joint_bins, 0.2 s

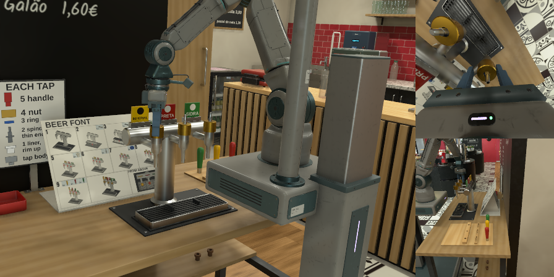R joints 4 25 66 124 -31 49 -151, 300 306 288, 0 1 -100, -80 60 0, 51. Torso joints 568. Base. Camera -740 994 581, 74 -63 -24, -64 -77 6

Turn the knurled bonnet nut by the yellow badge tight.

123 125 121 128 133 126 147 64 128 128 128 128
